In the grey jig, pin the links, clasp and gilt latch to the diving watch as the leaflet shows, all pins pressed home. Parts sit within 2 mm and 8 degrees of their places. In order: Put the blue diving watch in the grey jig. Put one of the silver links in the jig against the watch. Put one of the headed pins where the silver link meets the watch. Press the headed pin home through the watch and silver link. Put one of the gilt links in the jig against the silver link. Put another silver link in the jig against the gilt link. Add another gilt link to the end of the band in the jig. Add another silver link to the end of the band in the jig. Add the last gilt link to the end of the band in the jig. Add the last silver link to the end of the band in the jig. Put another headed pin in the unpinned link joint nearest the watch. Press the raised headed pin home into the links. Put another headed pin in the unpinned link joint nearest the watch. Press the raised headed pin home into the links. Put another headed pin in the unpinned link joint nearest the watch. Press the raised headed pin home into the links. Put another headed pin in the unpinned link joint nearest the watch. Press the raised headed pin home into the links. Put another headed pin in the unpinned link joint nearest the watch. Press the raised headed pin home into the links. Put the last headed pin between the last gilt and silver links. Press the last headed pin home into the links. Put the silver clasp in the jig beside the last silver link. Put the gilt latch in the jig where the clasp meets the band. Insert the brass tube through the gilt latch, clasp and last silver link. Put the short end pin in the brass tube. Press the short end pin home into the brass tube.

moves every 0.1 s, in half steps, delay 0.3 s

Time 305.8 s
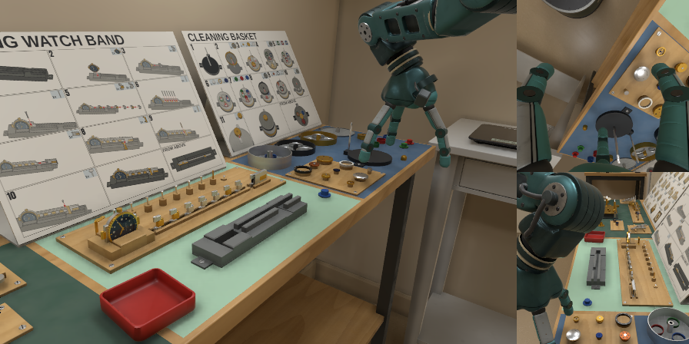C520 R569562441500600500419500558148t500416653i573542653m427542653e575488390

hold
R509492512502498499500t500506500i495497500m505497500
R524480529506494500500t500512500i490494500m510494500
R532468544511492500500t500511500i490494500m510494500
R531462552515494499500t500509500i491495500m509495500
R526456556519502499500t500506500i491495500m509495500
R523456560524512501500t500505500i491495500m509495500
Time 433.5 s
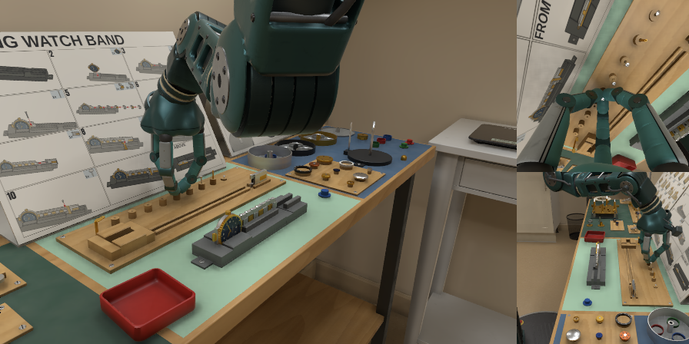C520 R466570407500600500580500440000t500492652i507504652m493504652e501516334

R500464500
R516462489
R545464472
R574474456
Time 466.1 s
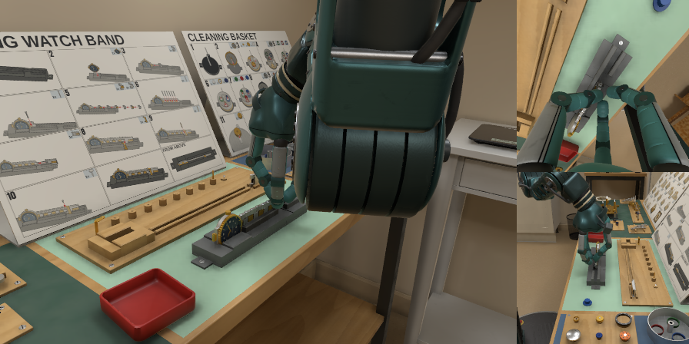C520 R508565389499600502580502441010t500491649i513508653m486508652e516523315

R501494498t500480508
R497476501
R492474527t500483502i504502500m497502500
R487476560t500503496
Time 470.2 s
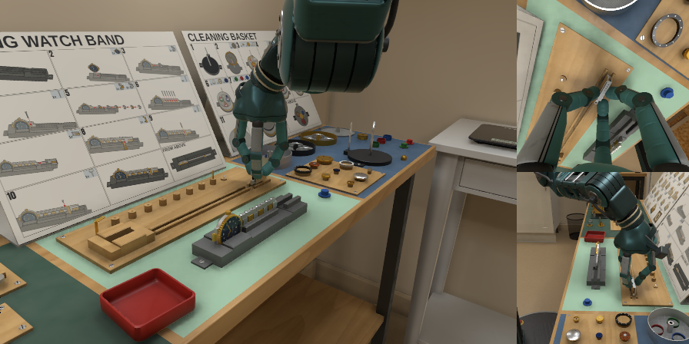C520 R500566425500600500580500440010t500486653i511507652m489507652e514508348

R565490446
R570496439
R561502446
R546506461i498498499m502498499
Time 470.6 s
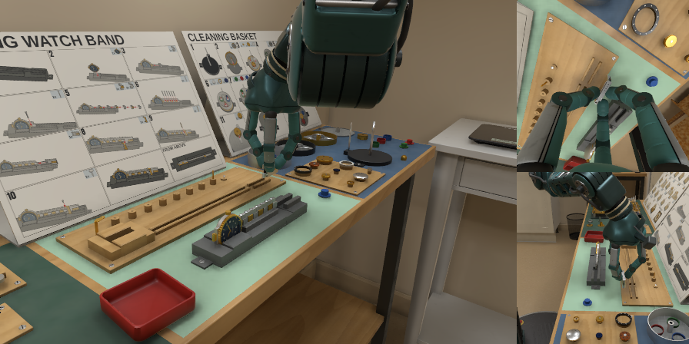C520 R509562417500600500580500440010t500486653i511507652m489507652e518513341

R526508481i498498499m502498499
R509508495i498498499m501498499
R500504500i498498499m501498499
Ri498498499m501498499
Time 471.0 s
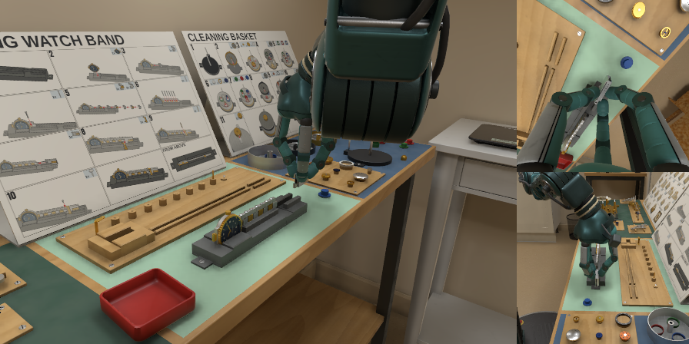C520 R519563409500600500580500440010t500486653i511507652m489507652e521516335

Ri498498499m502497499
Ri498498499m502497499
R500502500500502500500i498498499m501497499
R497508501500508500500i498498499m501498499
R498516499500512500500i498498499m501498499
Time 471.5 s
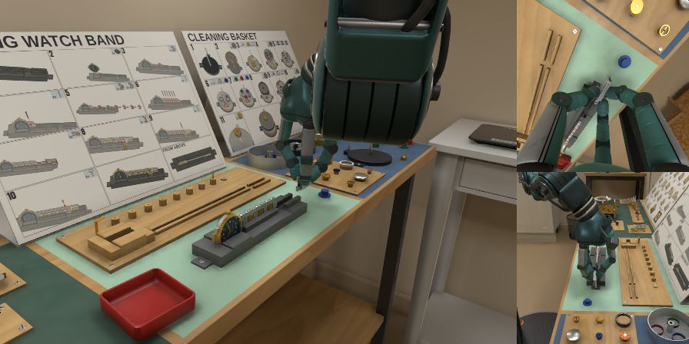C520 R519564409500600500580500440010t500486653i511507652m488507652e521517334

R498514499i498498499m501498499
R497508497500504500500i498498499m501497499
R493502490i498498499m501497499
R488500482i498498499m501497499
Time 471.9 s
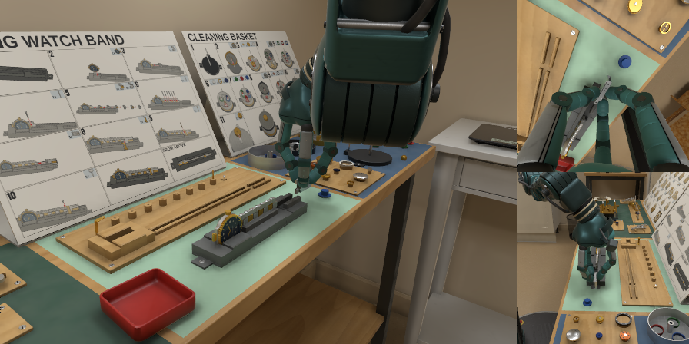C520 R519565409500600500577500437010t500486653i511507652m488507652e521517333

R484500478i498498499m501497499
R484500478i498498499m501497499
R483500479i498498499m501497499
R485500480i498498499m501497499
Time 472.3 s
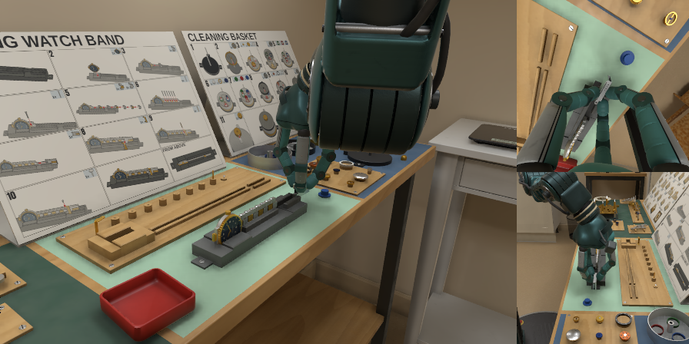C520 R518566407500600500576500435010t500486653i511507652m488507652e520518331

R489500484i498498499m501497499
R493500490i498498499m501497499
R496502494i498498499m501497499
R499504497t500504498i498498499m501498499
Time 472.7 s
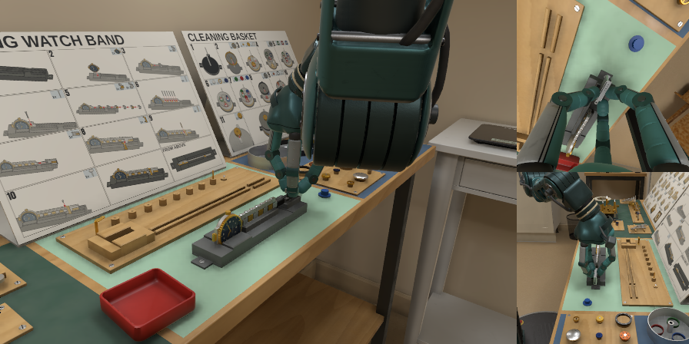C520 R514566402500600500576500435010t500486653i511507652m488507652e518520326

Rt500501500i499499500m500499500
Rt500499500i501500500m499500500
Rt500499500i502501500m499501500
Rt500498500i502501500m498501500
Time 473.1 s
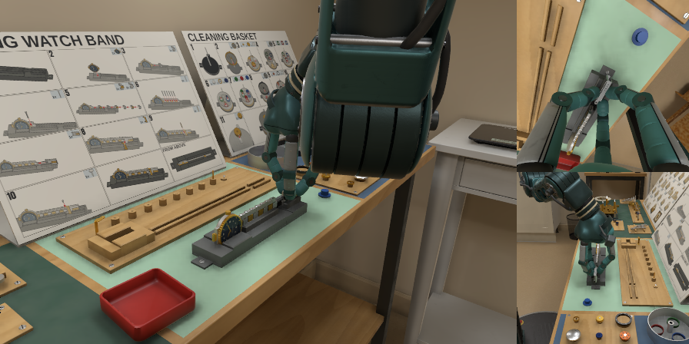C520 R513567401500600500576500435010t500486653i511506652m488507652e518521325

Rt500498500i503502500m497502500
Rt500495500i505503500m495503500
Rt500496499i504502500m497502500
hold
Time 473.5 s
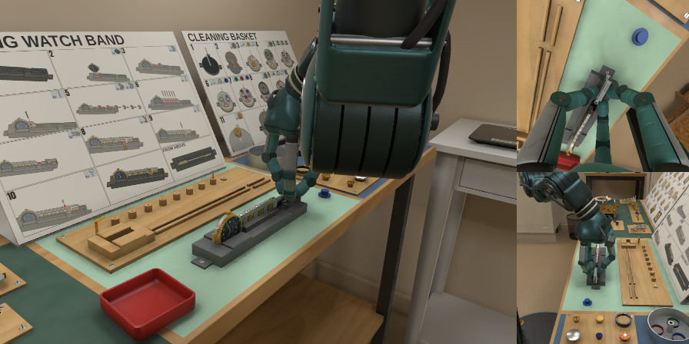C520 R513567401500600500576500435014t500484654i513507652m487508652e518521325

Rt500500499
hold
hold
R497500497500504500500t500498500i502501500m498501500
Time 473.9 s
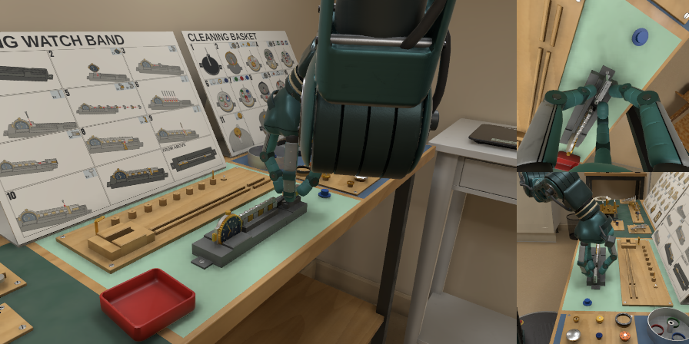C520 R513567401500600500576500435022t500480652i517510653m483510652e518521325

R495502491500508500500
R492504488500510500500m498501500
R491504485500510500500
R490502487500510500500
R491502490500510500500
R491502496
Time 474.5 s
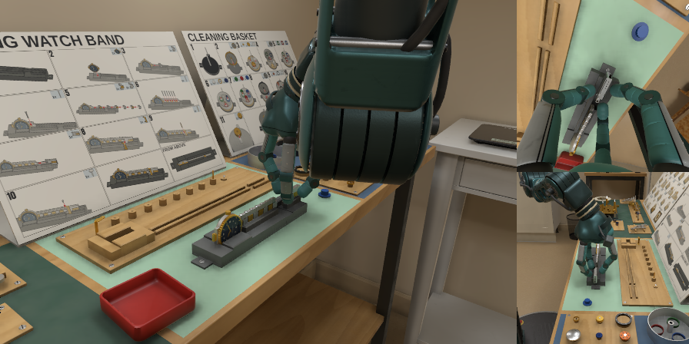C520 R513567399500600500573500432026t500478652i519511653m482510652e517521323

hold
R497500503
hold
hold
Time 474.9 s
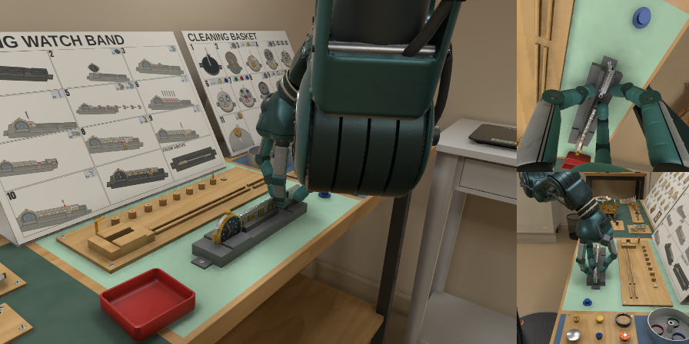C520 R510568397500600500568500427027t500478652i519511653m481511652e516522320

hold
R501498498
R503494497
R503480497
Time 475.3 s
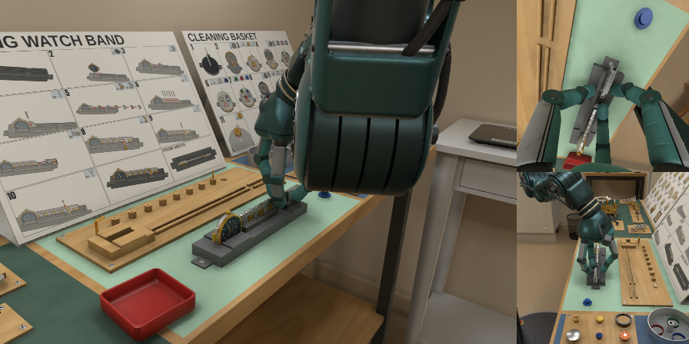C520 R510568397500600500569500427027t500478652i519511653m481511652e516522320

R501466498
R500472500
R500488500
R500498500
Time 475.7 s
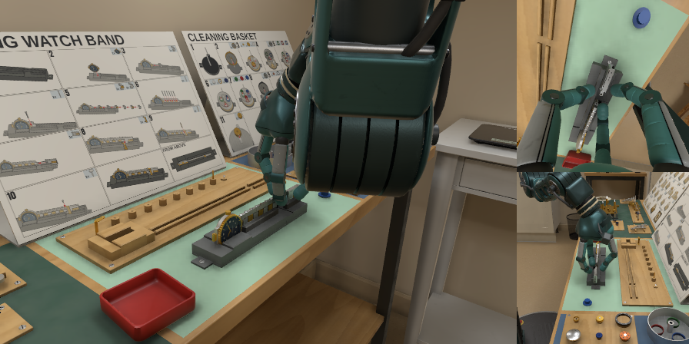C520 R511566397500600500569500427027t500478652i519511653m481511652e516522320

hold
hold
R500492500
R493484497500496500500t500503500i497498500m502499500
